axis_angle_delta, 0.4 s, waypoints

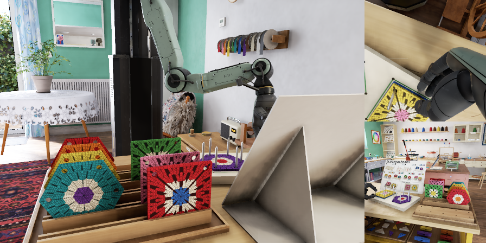R 567 215 75, 77 -36 -53, -44 29 -85, 17, tips 19 38 148, 30 74 150, 8 74 149, -13 49 79. Camera 1164 -453 304, -85 48 -20, 49 87 2

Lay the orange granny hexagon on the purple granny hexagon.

position: 0.1 -3.8 7.4; rotation: 0.42 -0.02 -0.91 10.4; gripper: 1.7; thumb: 0.0 0.0 0.0; index: 0.0 0.0 0.0; middle: 0.0 0.0 0.0; ring: 0.0 0.0 -0.1
